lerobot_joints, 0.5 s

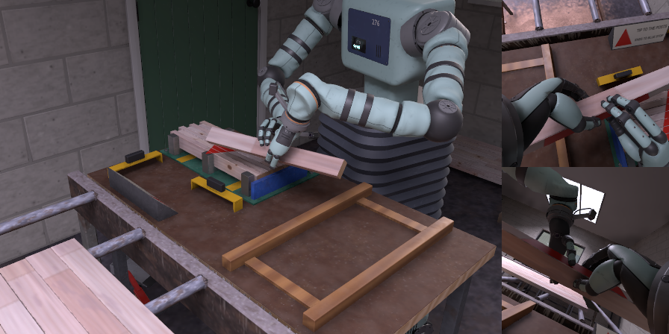R joints 48 14 -72 86 -54 -52 138, 495 151 173, 64 65 -41, 48 8 87, 15, tips 13 26 104, 17 53 105, 3 53 105. L joints 46 54 -34 98 107 -97 117, 492 183 172, -30 -71 -64, -64 -34 69, 36, tips 14 -16 104, 18 -64 105, 4 -64 105. Torso joints 282. Base. Camera 1069 1177 705, -41 -80 -45, -89 45 1
{"right_j1.pos": 47.7, "right_j2.pos": 14.0, "right_j3.pos": -71.5, "right_j4.pos": 86.2, "right_j5.pos": -53.9, "right_j6.pos": -52.3, "right_j7.pos": 138.4, "right_grip.pos": 19, "right_thumb_x.pos": 12.7, "right_thumb_y.pos": 25.6, "right_thumb_z.pos": 103.9, "right_index_x.pos": 17.4, "right_index_y.pos": 53.0, "right_index_z.pos": 105.2, "right_middle_x.pos": 3.2, "right_middle_y.pos": 53.3, "right_middle_z.pos": 104.7, "left_j1.pos": 46.0, "left_j2.pos": 53.7, "left_j3.pos": -34.2, "left_j4.pos": 97.9, "left_j5.pos": 107.2, "left_j6.pos": -97.3, "left_j7.pos": 117.3, "left_grip.pos": 44, "left_thumb_x.pos": 13.6, "left_thumb_y.pos": -15.7, "left_thumb_z.pos": 104.5, "left_index_x.pos": 17.9, "left_index_y.pos": -64.0, "left_index_z.pos": 105.2, "left_middle_x.pos": 3.7, "left_middle_y.pos": -64.3, "left_middle_z.pos": 105.1, "t1.pos": 282.1, "forward.pos": 0.0, "left.pos": 0.0, "turn_left.pos": 0.0}

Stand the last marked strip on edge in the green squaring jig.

{"right_j1.pos": 47.5, "right_j2.pos": 16.8, "right_j3.pos": -71.4, "right_j4.pos": 87.5, "right_j5.pos": -54.6, "right_j6.pos": -51.6, "right_j7.pos": 140.2, "right_grip.pos": 0, "right_thumb_x.pos": 14.7, "right_thumb_y.pos": 44.8, "right_thumb_z.pos": 97.0, "right_index_x.pos": 17.0, "right_index_y.pos": 38.8, "right_index_z.pos": 100.1, "right_middle_x.pos": 3.8, "right_middle_y.pos": 46.8, "right_middle_z.pos": 102.3, "left_j1.pos": 47.4, "left_j2.pos": 54.4, "left_j3.pos": -33.8, "left_j4.pos": 96.0, "left_j5.pos": 109.4, "left_j6.pos": -98.2, "left_j7.pos": 116.1, "left_grip.pos": 54, "left_thumb_x.pos": 13.8, "left_thumb_y.pos": -10.3, "left_thumb_z.pos": 104.1, "left_index_x.pos": 18.1, "left_index_y.pos": -69.8, "left_index_z.pos": 105.3, "left_middle_x.pos": 3.7, "left_middle_y.pos": -69.6, "left_middle_z.pos": 105.2, "t1.pos": 282.2, "forward.pos": 0.0, "left.pos": 0.1, "turn_left.pos": 0.0}
